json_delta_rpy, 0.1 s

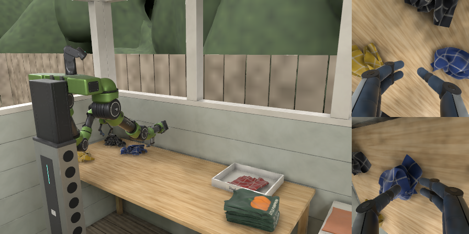R 687 85 881, -6 46 -89, 12 -88 -46, 36, tips 0 -27 145, 12 26 146, -12 26 146. L 508 350 962, 0 0 -100, 71 -70 0, 26, tips 0 22 145, 12 -21 147, -12 -21 147. Base. Camera -909 -1473 1659, 76 60 -25, 61 -79 -2

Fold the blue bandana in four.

{"right": {"position": {"x": -0.3, "y": 1.5, "z": -1.3}, "rotation": {"roll": 0.2, "pitch": -0.1, "yaw": -2.9}, "grip": 0.27}}
